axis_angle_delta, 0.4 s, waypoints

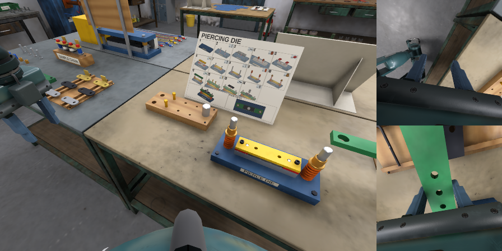R 387 -554 108, 0 -1 -100, -87 49 0, 50. L 391 329 214, -1 0 -100, 96 -27 -1, 51. Base. Head 0 43. Camera 113 -1 479, 73 0 -68, 0 -100 0

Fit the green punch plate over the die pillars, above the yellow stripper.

right position: 2.2 13.9 6.7; rotation: 0.57 -0.63 0.53 0.7; gripper: 4.0
left position: -0.1 0.1 -0.1; rotation: -0.88 -0.47 -0.06 0.1
base: 0.0 0.0 0.0
